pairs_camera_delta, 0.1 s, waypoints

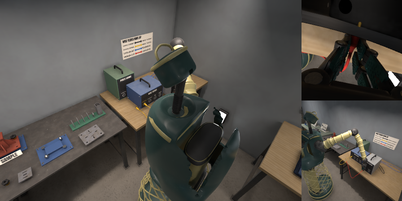R 311 -88 1754, -8 71 70, 76 -41 51, 15. Base. Camera 1124, 1 -77 -64

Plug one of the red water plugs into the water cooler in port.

position x=-4 y=-3 z=+4 rotation rx=+0.4 ry=-0.3 rz=+0.1 grip=-15 | base forward=+0 left=+0 turn_left=+0.0
